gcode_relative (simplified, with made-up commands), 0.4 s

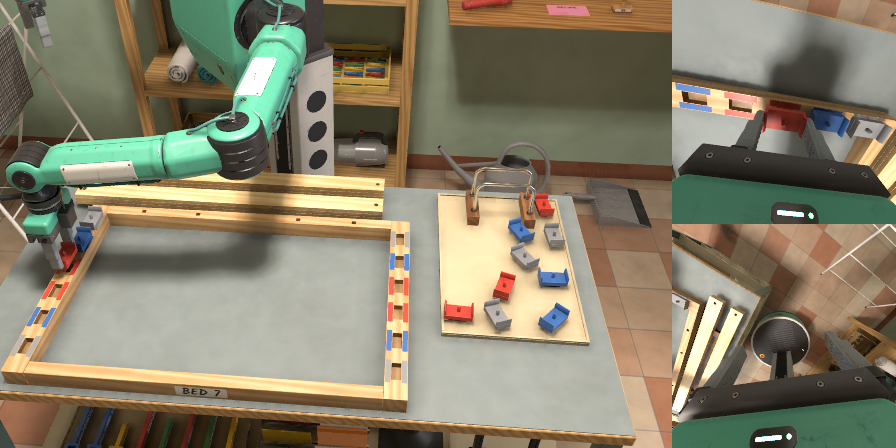R 487 -121 321, 0 0 -100, 0 -100 0, 110. L 657 321 75, 0 0 -100, -66 -75 1, 53. Base. Camera 825 1452 1012, -45 -61 -65, -80 60 0

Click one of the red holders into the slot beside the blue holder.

T2 G91 G1 X0.0 Y-0.2 Z-6.6 A-0.1 B0.0 C-0.5 S43.1
